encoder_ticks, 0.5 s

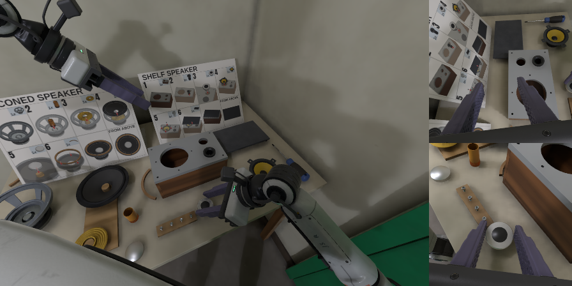R joints 30 11 -53 111 -129 81 -24, 342 120 54, -1 64 -77, 100 1 0, 49. L joints 93 89 -74 112 -72 70 -16, 471 346 292, 49 -41 -77, -64 -77 0, 60. Torso joints 366. Base. Head 18 46. Camera 147 25 536, 66 22 -72, 31 -95 0
2387,2178,1449,3309,583,2966,1777,49,3106,3056,1210,3317,1231,2840,1866,60,366,0,0,2048,2255,2570

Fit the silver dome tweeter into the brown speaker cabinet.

2498,2092,1507,3345,570,3101,1956,38,3106,3055,1210,3317,1231,2841,1865,60,366,0,0,2048,2254,2570
